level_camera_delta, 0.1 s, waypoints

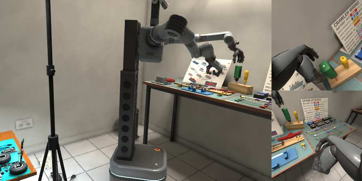R 534 158 1374, -5 84 54, 97 16 -16, 6, tips 17 30 108, 25 63 109, 6 43 75, -13 40 67. L 884 73 1744, 8 100 -4, -92 6 -39, 60, tips 17 -8 124, 27 -84 125, 6 -85 125, -16 -86 121. Base. Camera 1135, 1 21 98, 100 -5 0

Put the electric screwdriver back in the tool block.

R499499501500500500501t500500500i500500500m500500500r500500500 L436493576500500500501t500500500i500500500m500500500r500501500 B500500501
